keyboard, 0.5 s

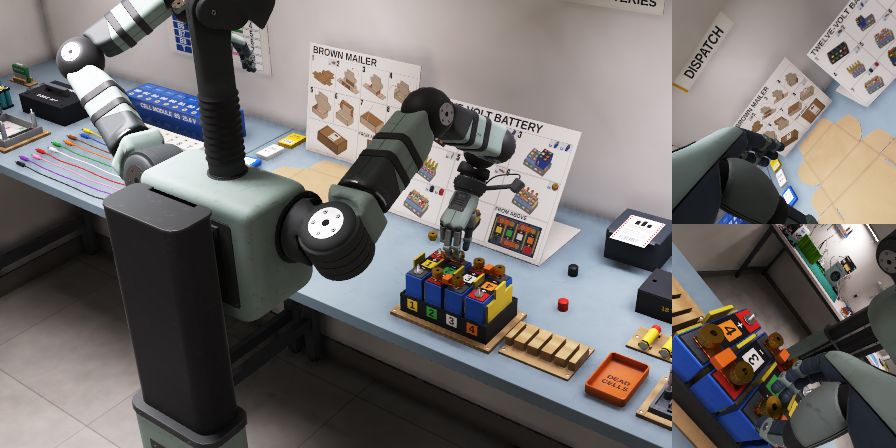R 195 959 1539, 0 100 0, -61 0 -79, 25, tips 13 20 104, 20 58 105, 6 58 105, -9 34 55. L -256 687 1867, 0 100 0, -63 0 -78, 81, tips 13 10 103, 18 -89 104, 3 -89 105, -11 -90 102. Base. Camera 1087, -3 50 87, 100 6 0

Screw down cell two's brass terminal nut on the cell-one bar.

R> q13
